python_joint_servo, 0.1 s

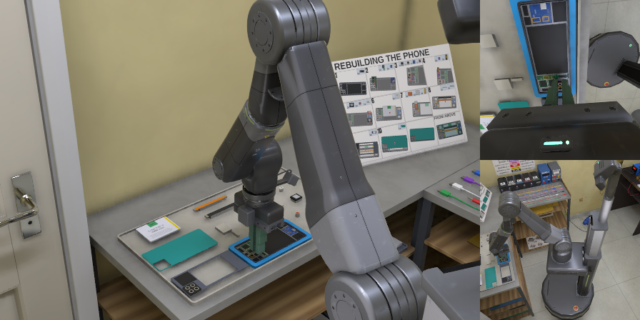R joints -12 44 100 0 36 -100, 496 28 32, 0 0 -100, -93 -37 0, 7. Torso joints 503. Base. Camera -556 429 866, 83 -28 -48, -32 -95 1
arm.servo_j([-0.213, 0.768, 1.752, 0.003, 0.623, -1.742])
arm.gripper.move(0.007)
torso.move(0.503)
base.move(0.000, 0.000, 0.000)

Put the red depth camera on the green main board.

arm.servo_j([-0.216, 0.774, 1.752, 0.003, 0.618, -1.740])
